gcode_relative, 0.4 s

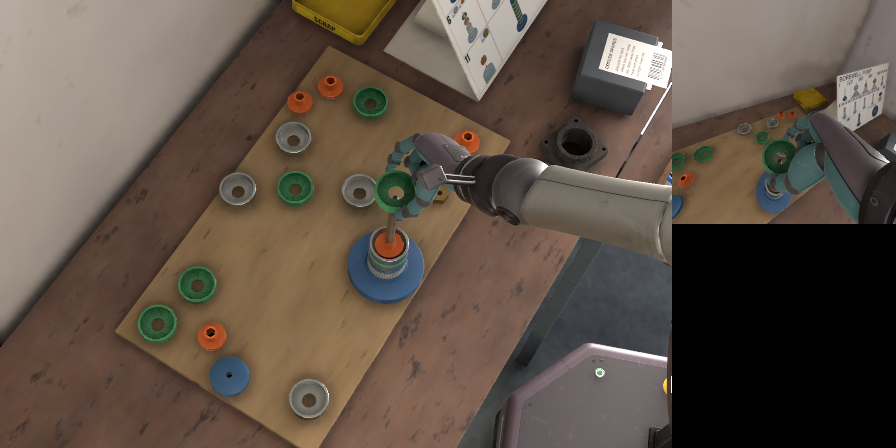R 543 -103 287, 46 18 -87, 36 -93 0, 37, tips 15 10 124, 15 78 125, 7 45 63, -10 42 56, -22 41 51. Camera 515 514 1500, 7 -41 -91, -98 -20 1

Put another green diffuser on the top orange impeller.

G91 G1 X-0.3 Y0.4 Z-55.5 A0.0 B0.0 C0.0 S21.8
